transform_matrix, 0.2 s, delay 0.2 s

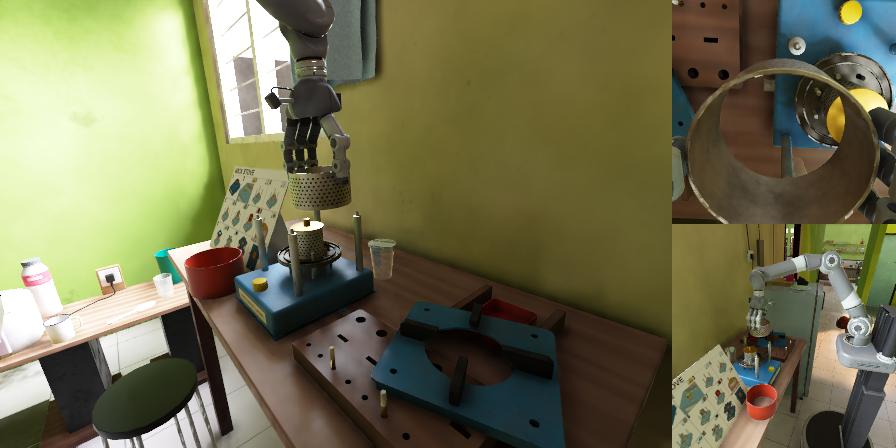R 659 24 329, 1 0 -100, 14 99 0, 122, tips 0 -75 175, 30 64 178, 0 71 178, -30 62 178. Base. Camera 233 -449 400, 67 69 -28, 70 -71 -7
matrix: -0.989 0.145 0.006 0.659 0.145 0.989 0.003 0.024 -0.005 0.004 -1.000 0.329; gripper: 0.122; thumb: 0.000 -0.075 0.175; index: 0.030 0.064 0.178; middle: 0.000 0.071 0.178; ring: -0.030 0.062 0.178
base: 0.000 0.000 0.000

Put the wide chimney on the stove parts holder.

matrix: -0.989 0.146 0.001 0.627 0.146 0.989 0.000 -0.060 0.000 0.000 -1.000 0.289; gripper: 0.107; thumb: 0.000 -0.058 0.177; index: 0.030 0.053 0.179; middle: 0.000 0.063 0.179; ring: -0.030 0.051 0.178
